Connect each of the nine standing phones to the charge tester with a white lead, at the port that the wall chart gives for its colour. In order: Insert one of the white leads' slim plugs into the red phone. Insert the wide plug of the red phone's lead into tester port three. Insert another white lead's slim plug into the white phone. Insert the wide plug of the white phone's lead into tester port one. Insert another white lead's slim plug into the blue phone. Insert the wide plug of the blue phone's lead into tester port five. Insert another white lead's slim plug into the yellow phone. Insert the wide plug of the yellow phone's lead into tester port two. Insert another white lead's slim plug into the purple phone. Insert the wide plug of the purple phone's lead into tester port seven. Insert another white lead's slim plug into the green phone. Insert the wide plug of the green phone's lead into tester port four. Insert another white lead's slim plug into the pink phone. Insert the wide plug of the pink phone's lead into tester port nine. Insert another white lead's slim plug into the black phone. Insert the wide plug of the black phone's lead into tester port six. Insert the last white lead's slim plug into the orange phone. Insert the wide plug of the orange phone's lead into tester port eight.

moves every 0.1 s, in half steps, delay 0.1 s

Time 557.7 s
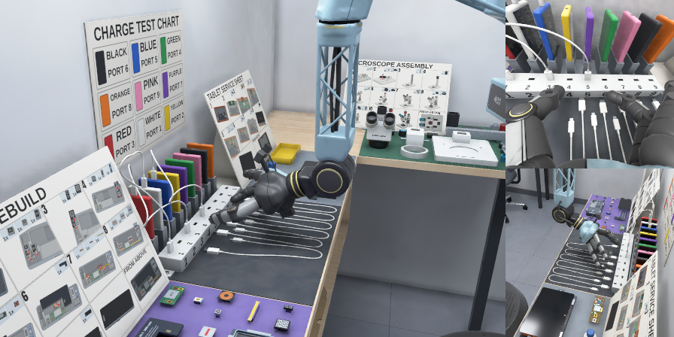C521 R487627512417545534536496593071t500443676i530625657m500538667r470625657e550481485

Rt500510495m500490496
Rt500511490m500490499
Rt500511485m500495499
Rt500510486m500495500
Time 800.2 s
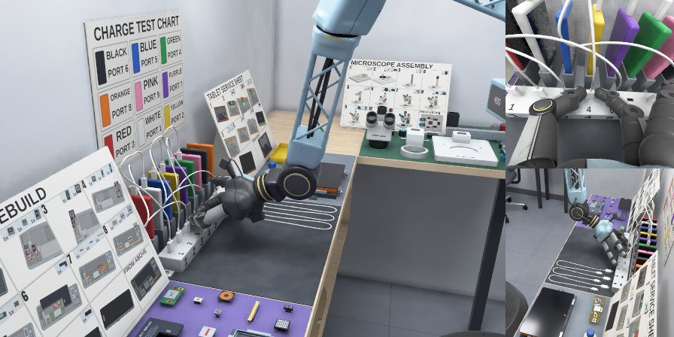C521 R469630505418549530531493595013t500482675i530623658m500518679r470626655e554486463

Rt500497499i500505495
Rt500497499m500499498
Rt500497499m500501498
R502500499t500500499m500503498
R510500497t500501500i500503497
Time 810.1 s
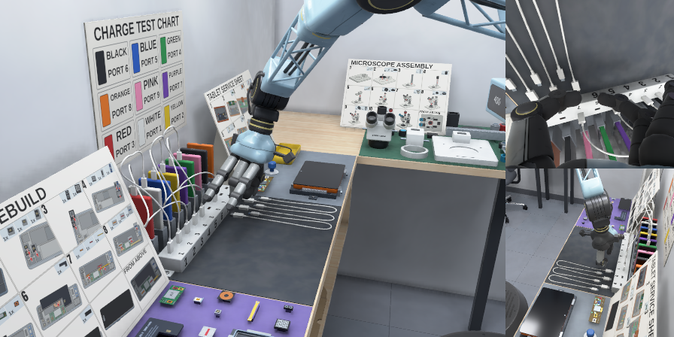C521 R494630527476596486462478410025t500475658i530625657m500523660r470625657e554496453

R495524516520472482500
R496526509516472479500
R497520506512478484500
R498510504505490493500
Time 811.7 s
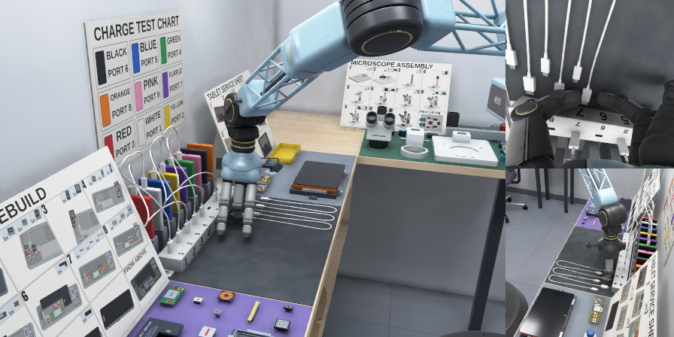C521 R492643531495600499492498400025t500475658i530625657m500523660r470625657e552513451

R497502483
R495502480e506508485
R494504478
R495504480
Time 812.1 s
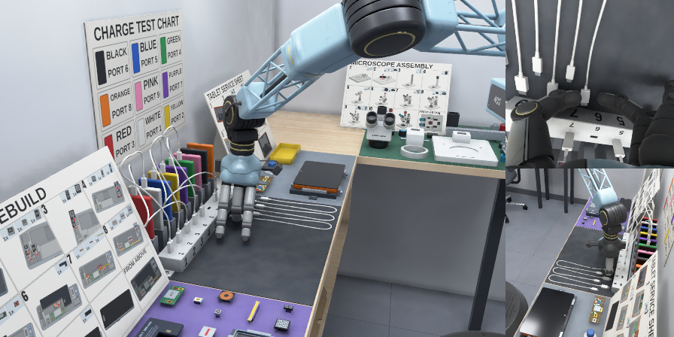C521 R492643529495600499492498400025t500475658i530625657m500523660r470625657e552513449

R495502480
R495500480
R494500478
R496500477
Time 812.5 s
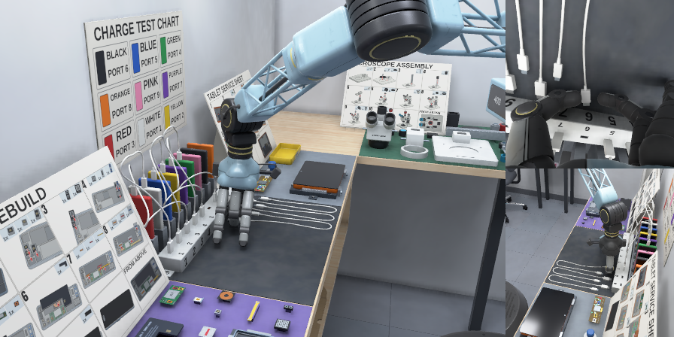C521 R490644524495600499492498400025t500475658i530625657m500523660r470625657e554514447

R497500479
R496500481
R495500482
R498498488
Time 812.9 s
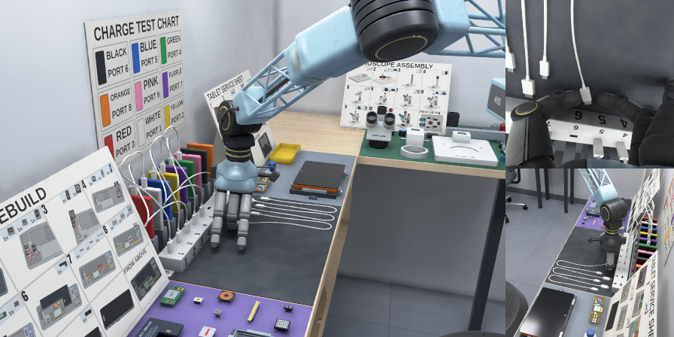C521 R490644519495600499492499400025t500475658i530625657m500523660r470625657e555514444

hold
R500500500
hold
hold
hold
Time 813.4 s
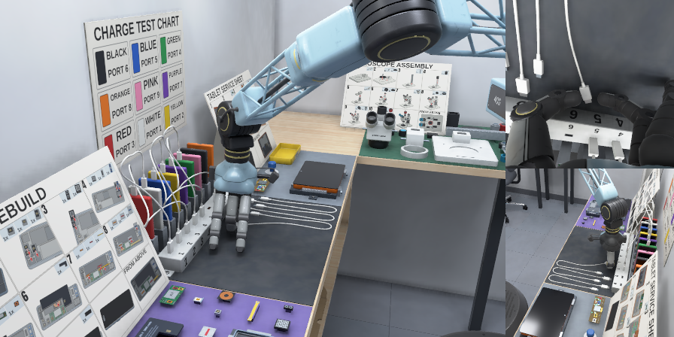C521 R489644518495600499492498400025t500475658i530625657m500523660r470625657e556514443

R502490503
R504482507t500503499i500498502m500496499r500499501
R511472512t500501500i500500501m500499500r500500499
R520470519500502500500t500502499m500497499r500499500
R527478528500508500500t500505498i500495504m500493497r500497503
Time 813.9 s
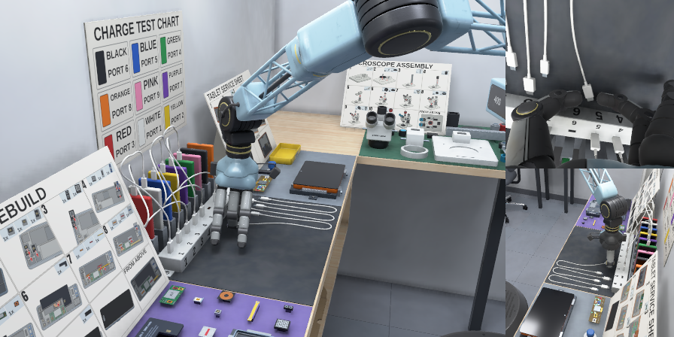C521 R490640519495600499492498400022t500476658i530624657m500521659r470625657e556511443

R535490538500514500500t500499500i500499500m500499500r500503498
R538494543500516500500t500502499i500499500m500496499r500502498
R538496543500516500500t500499501i500506494m500504502r500504496e493498513
R536496544499516498500
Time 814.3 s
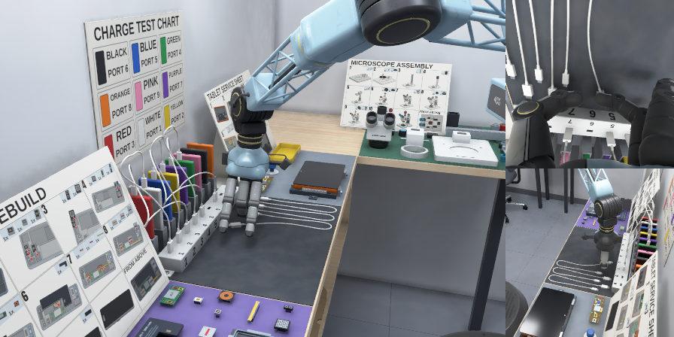C521 R497637527494600499484498401018t500477657i530618663m500518658r470622659e555507445

R534498540501516497500
R521498525502510499500r500503497
R508498507
R500500500500500500500i500506495
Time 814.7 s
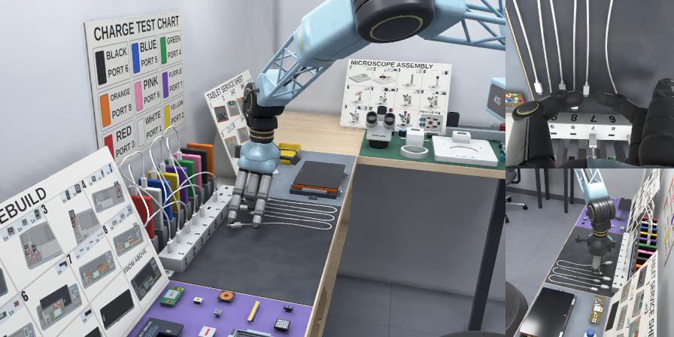C521 R504637534495600500473498404020t500477657i530619662m500521660r470620661e554507448

Rr500503497
R500500500i500503497
Ri500503497r500503497
Rr500503497
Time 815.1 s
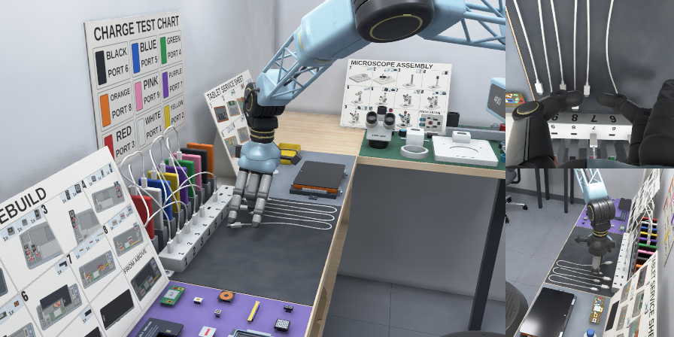C521 R504637534494600500473498404021t500477658i530623658m500521660r470619662e554507448

Rr500503497
R500502500r500503497
R498512501498500501500r500504496
R498524504496502500500
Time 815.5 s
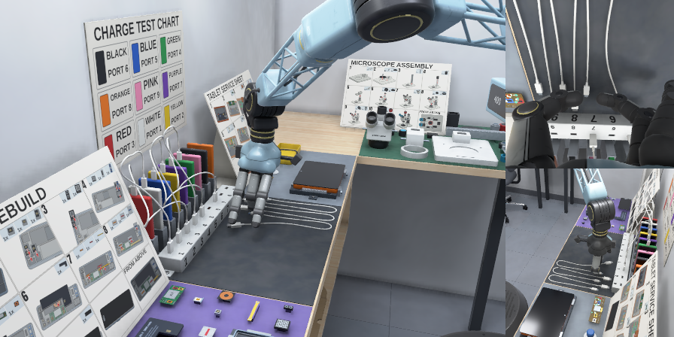C521 R504637534494600500474498404021t500477658i530625657m500521660r470616665e554507448

R498528504r500506495
R498524501
R499516498
R500512500r500505496
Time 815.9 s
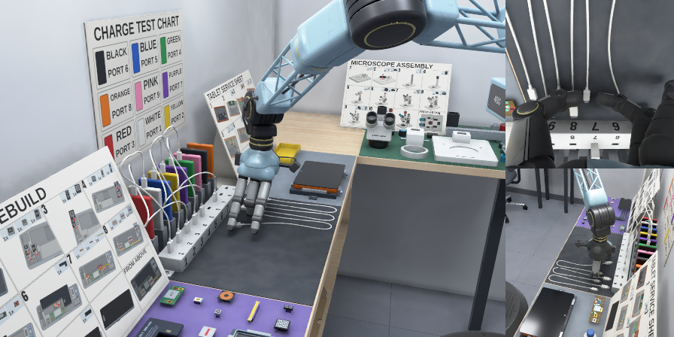C521 R503642535495600498473497404021t500477658i530625657m500521660r470617663e552510451

R500508500r500505496
R500504496r500505496
Rr500505496
hold
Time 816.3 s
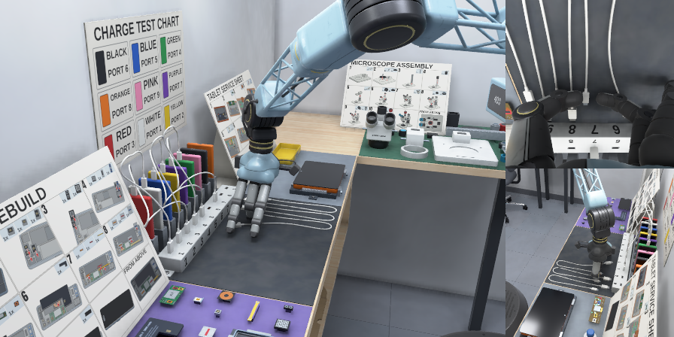C521 R503644534494600498473497404021t500477658i530625657m500521660r470622659e552511451

hold
Rt500503500m500497500
Rt500505500m500495500
hold
Rt500504500m500495500
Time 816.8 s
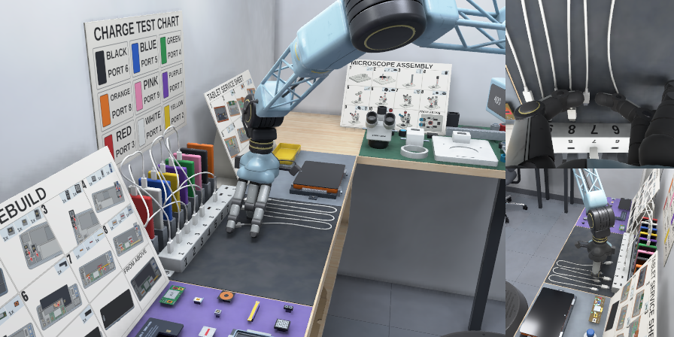C521 R503644534494600498473497404015t500480658i530625657m500518660r470623659e552511451

Rt500498500m500495500
Rm500495500
Rm500495500
Rm500495500
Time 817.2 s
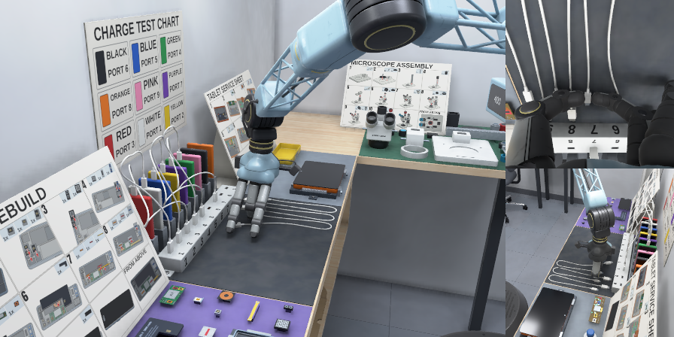C521 R503644534494600498473497404010t500479658i530625657m500513660r470623659e552511451

Rm500495500
Rt500502500m500499500
Rt500505499i500496503m500497498r500499500
Rt500507498i500493506m500495496r500495504
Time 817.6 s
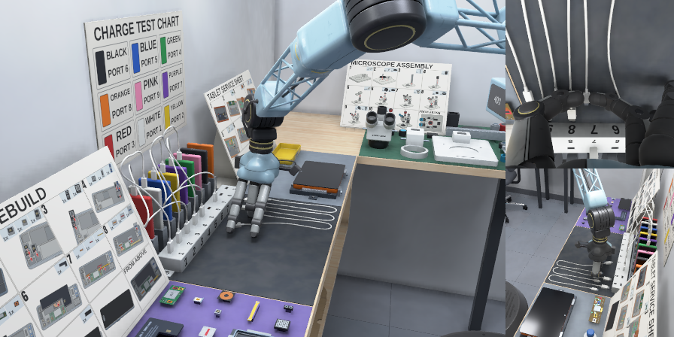C521 R503644534494600498473497404006t500479658i530625657m500508660r470623659e552511451

Ri500493506m500496497r500493506
Ri500492506m500494497r500495504
Ri500492506m500493496r500496503
Rt500505498i500492506m500492496r500496503
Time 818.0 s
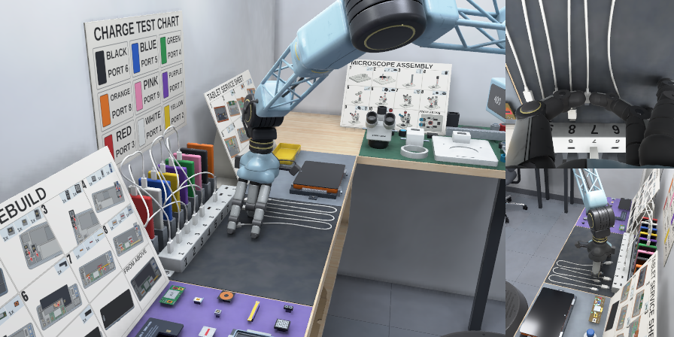C521 R503644534494600498473497404005t500481658i530616664m500509660r470614666e552511451

Ri500492505r500496503
Ri500492505r500496502
Ri500492505r500497502
R501500502i500492505
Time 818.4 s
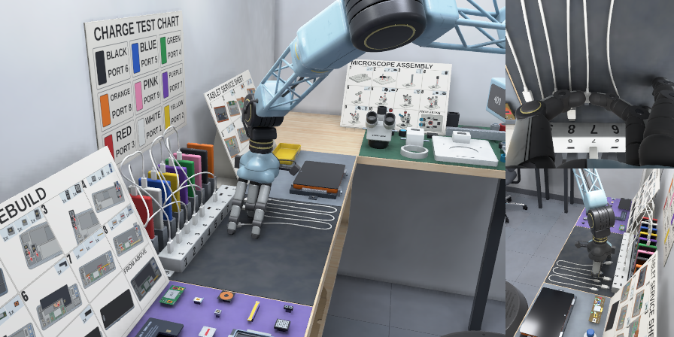C521 R503644534494600498473496404005t500481658i530611667m500509660r470609669e552510451

Ri500492505r500495503
Ri500492505r500496502
hold
Ri500492505r500496502
R501500502i500492505r500494503
R501496502
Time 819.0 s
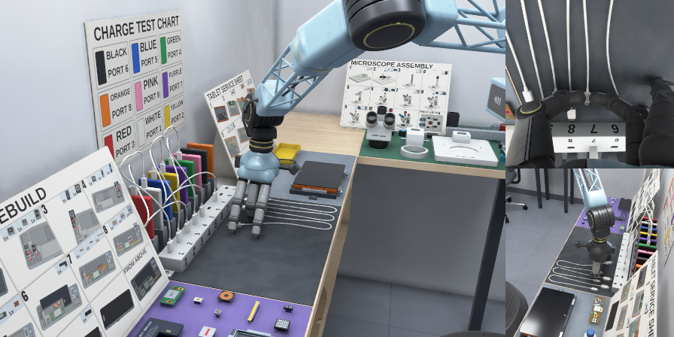C521 R503643534494600497473495404005t500481658i530609669m500509660r470606671e552510451

R501492502i500492505r500493503
R501488502i500493504r500494503
R498484501r500494503
R497480499
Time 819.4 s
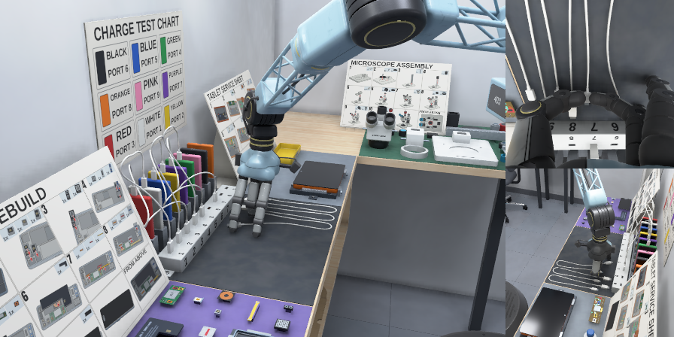C521 R503642534494600497473496404004t500481658i530602673m500509660r470599674e552509451

R499478498i500498501r500497501
R500476500e505492493
R501482502
R501492502
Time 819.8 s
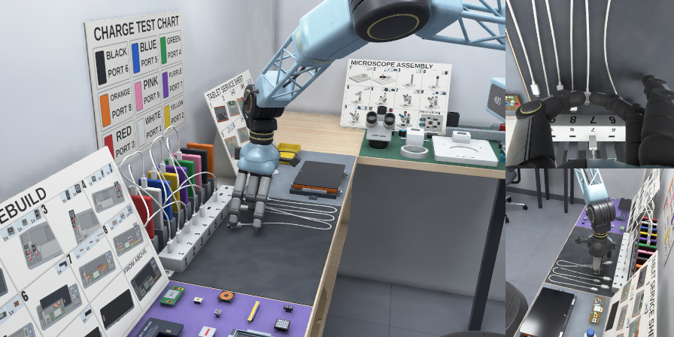C521 R503637534494600498473496404004t500481658i530599675m500509660r470595676e553506449

hold
hold
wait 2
R489486485499500510500
R478472469498502517500
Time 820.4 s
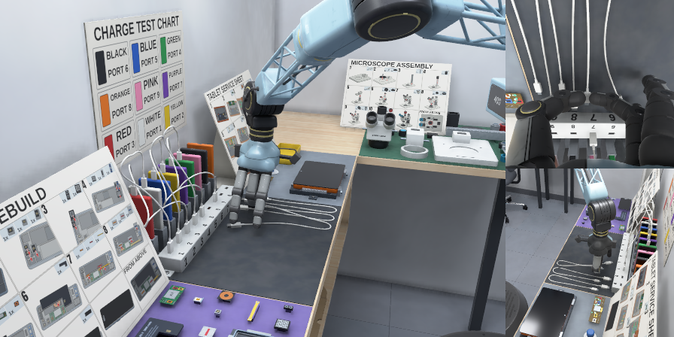C521 R503636534494600498473497404004t500481658i530599675m500509660r470594676e554506449

R467472459499502519500
R461484455500502516500
R459494459498502522500
R461498464499502531500e515490478
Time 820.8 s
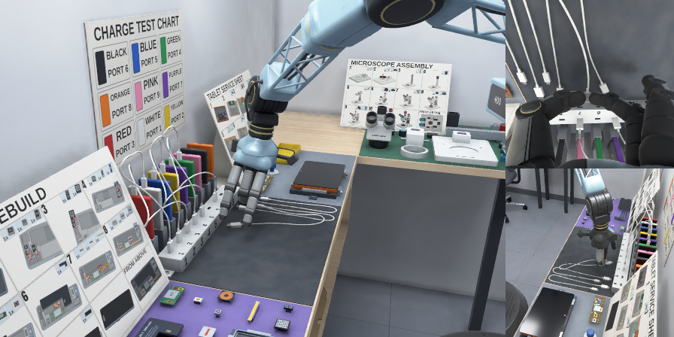C521 R496632526482598497472492404004t500481658i530599675m500509660r470594676e557500445

R472502479500502537500e511498482
R481504488499502539500e507508484
R486502496499500539500e506524478
R490504503500500537500
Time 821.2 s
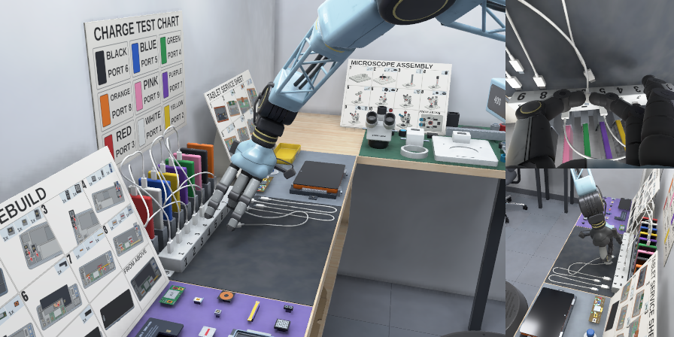C521 R489631521459591497473485405004t500481658i530599675m500509660r470595676e560499441

R496504521502500524500
R497504536
R499502539
R500504532
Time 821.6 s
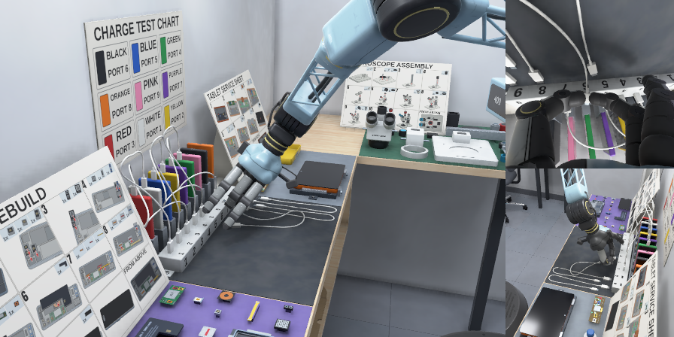C521 R487632524444583498476481405004t500481658i530599675m500509660r470595676e559505440

R503516517
R501528506e493528504
R500522500e497524499
R500508500
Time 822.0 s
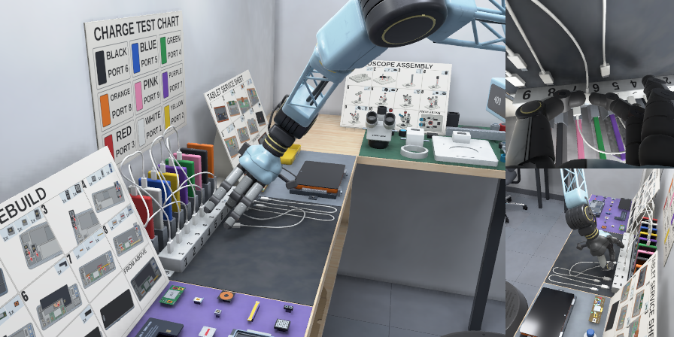C521 R488635529444583497476481405004t500481658i530599675m500509660r470595676e556508443

hold
hold
hold
R497504502
R496508505
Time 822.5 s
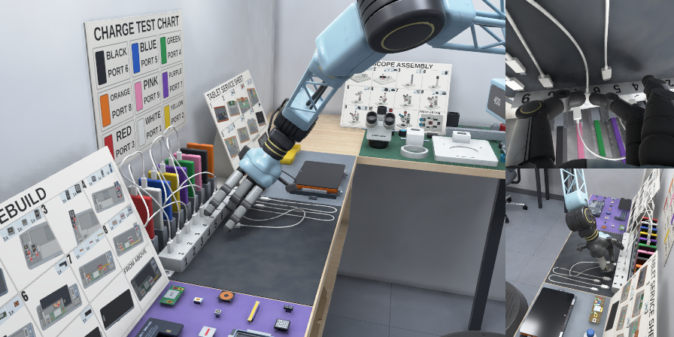C521 R488636529444583498476481405004t500481658i530599675m500509660r470595676e556510443

R496508505
hold
hold
Rt500504497i500499500m500495497
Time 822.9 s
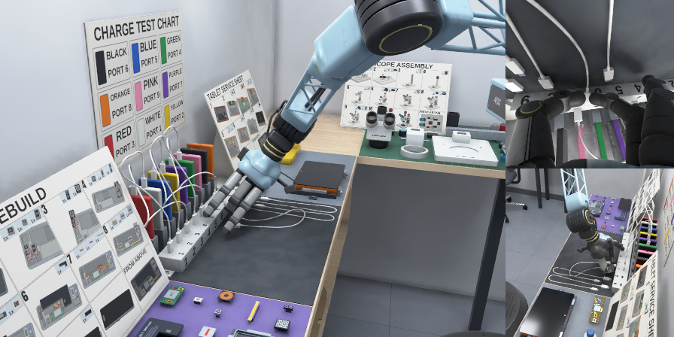C521 R487638529444583498476481405004t500481658i530599675m500509660r470595676e556511444

Rt500501499m500498499
Rt500499500i500501500m500501500
Ri500501500
Rt500498500m500501500
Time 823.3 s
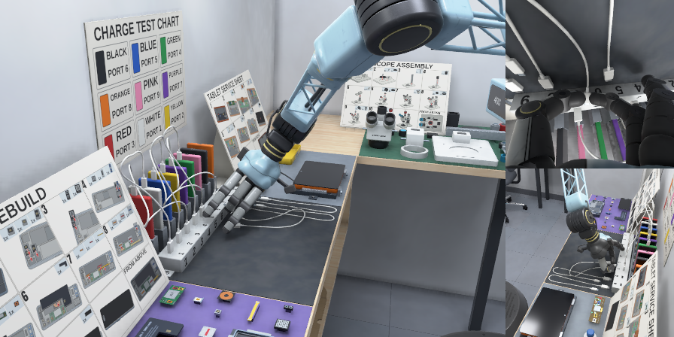C521 R487638529444583498476481405005t500481658i530598675m500509660r470595676e556511444

Rm500502500
Rt500496500m500504500
Rt500494500i500508495m500509500r500510495
Rt500493500i500514491m500511500r500517491
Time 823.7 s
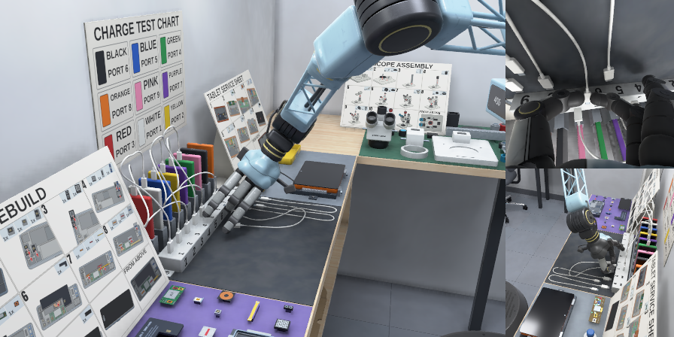C521 R487638529444583498476481405009t500479658i530599675m500511660r470595676e556511444

Rt500496500i500519487r500517491
Rt500499500i500516489r500516489
Rt500502500i500512491r500514489
Ri500507494r500511491
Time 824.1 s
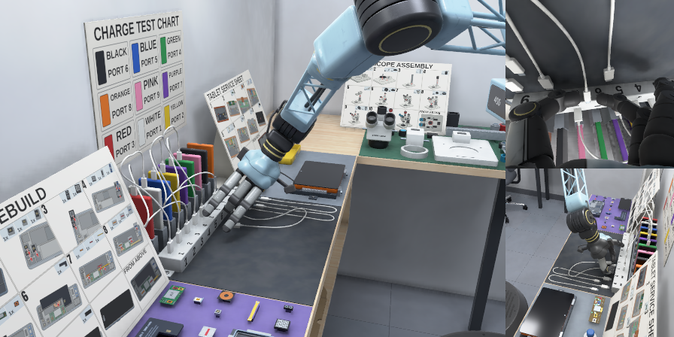C521 R487638529444583498476481405024t500474658i530617664m500521660r470612667e556511444

Ri500503497
R502498499i500504496r500504497
R507492501
R512482500i500505496
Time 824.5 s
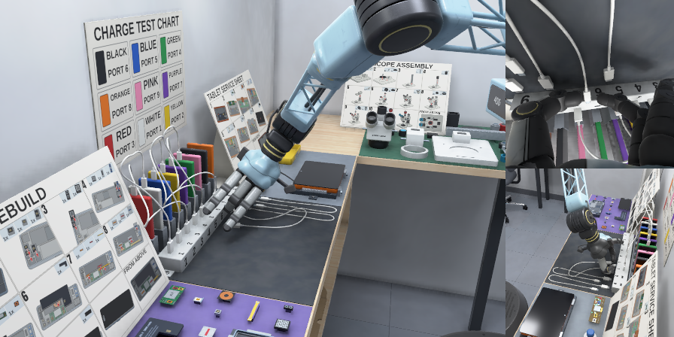C521 R487637529444583498476481405023t500475658i530620661m500522660r470623658e556511444

R519470501
R523464501i500504496
R517476502i500501499
hold
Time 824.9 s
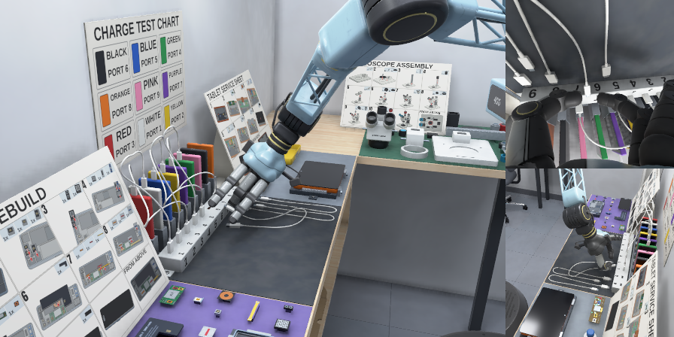C521 R491632529444583498476481405023t500476658i530624657m500522660r470625657e557506443

hold
hold
hold
Rt500498503m500503503
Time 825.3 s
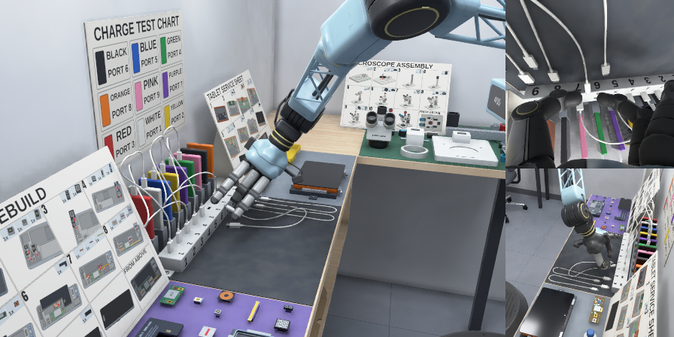C521 R491631530444583498476481405023t500476658i530625657m500522660r470625657e557505443

Rt500483514m500517513
Rt500462521m500542520
Rt500445517m500556516
Rt500447506m500550505
Rt500467499
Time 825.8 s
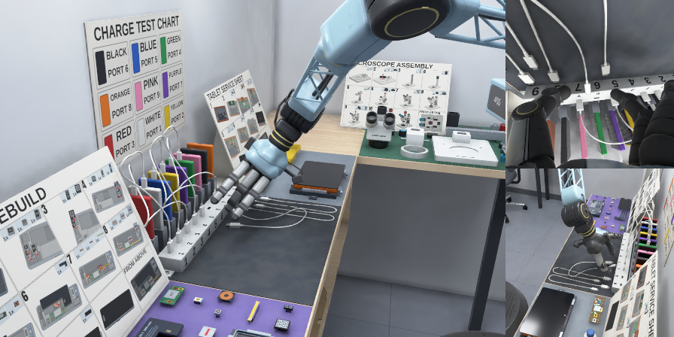C521 R491631530444583498476481405092t500444678i530625657m500559680r470625657e557505443

Rt500481496m500514497
hold
Rt500496498
R500500500498500501500t500502499m500496500
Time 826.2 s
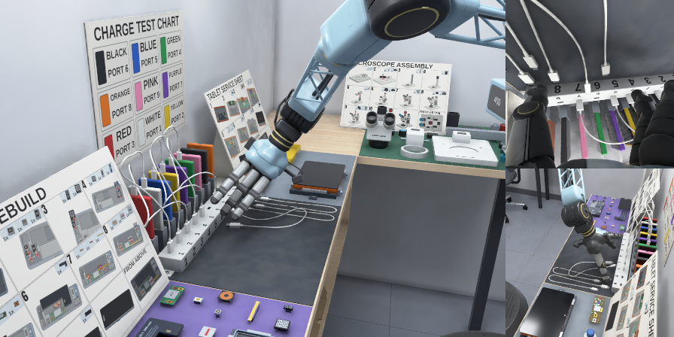C521 R491631530444583498476481405152t500408677i530625657m500590678r470625657e557505443

R501498502t500506499m500492500e498504504
R502498503497498499500t500509500m500489500e496506505
Rt500510499m500490499e497500506
R499500503498498501500t500510500m500490500
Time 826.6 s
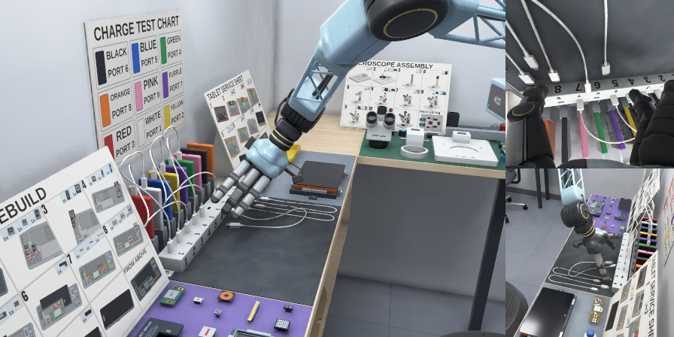C521 R491631530444583496477480405145t500414676i530625657m500582679r470625657e557505443

R499498503497498502500t500508500m500490500
R501498502496498500500t500507500m500489500
R501498502497496499500t500506500m500489500
R502500503498496501500t500507499m500489500
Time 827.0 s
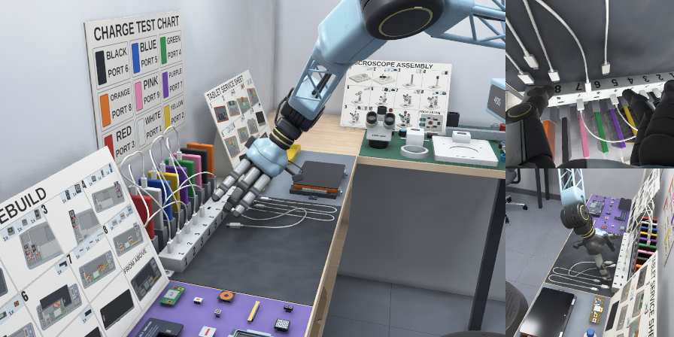C521 R491631530443582494478478405122t500424677i530625657m500570678r470625657e556505445

R502500503498498501500t500507499m500489500
R502500503496498500500t500508499m500488500
R499498503t500508500m500488500
R499498503498498501500t500509500m500488500
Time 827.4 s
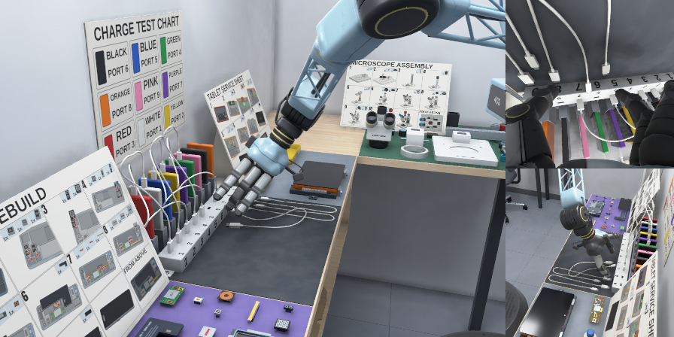C521 R492630531443582491480476405101t500432676i530625657m500556678r470625657e555505448

R501498502498498501500t500509500m500489500
R501498502496498500500t500510500m500488500
Rt500510500m500488500
R502500503497496499500t500509500m500488500
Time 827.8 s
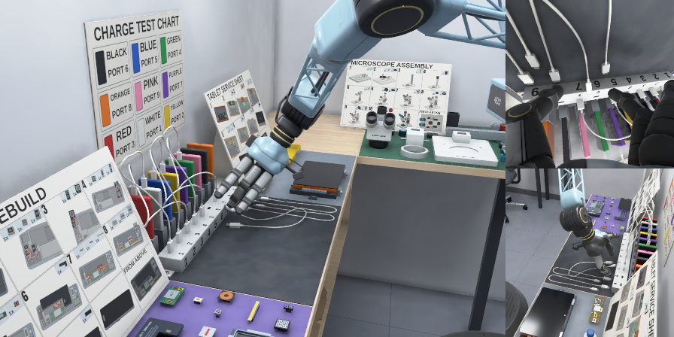C521 R492630531443581489482474405078t500441676i530625657m500543678r470625657e554504450

R502500503498496501500t500509500m500488500
R500498504498498501500t500510500m500488500
R501498502496498500500t500512500m500488500
Rt500512500m500494500
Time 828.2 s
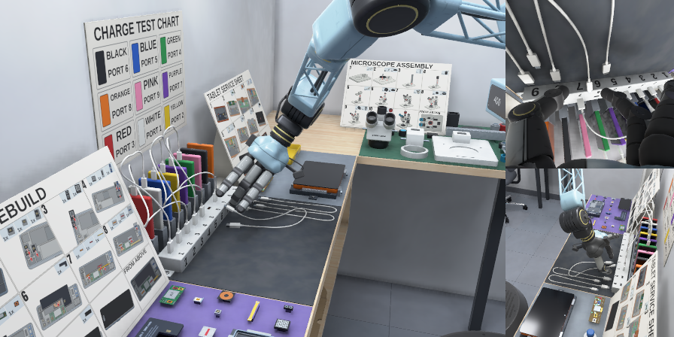C521 R492630532443581486484472405054t500452676i530625657m500529678r470625657e553504452

R499500503498498501500t500512500m500494500
R499500503498498501500t500512500
R500498504497498499500t500512500
R501498502497498499500t500512500
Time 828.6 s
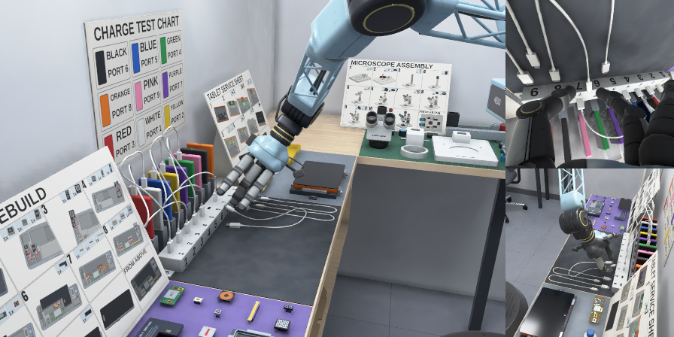C521 R492630532443581484485471406032t500465676i530625657m500520678r470625657e552504454

R500498500498498501500t500502499m500496498
Rt500508497i500496503m500484494r500495504
Rt500502500i500500499m500501500r500501500
Rt500504501i500501499m500504502
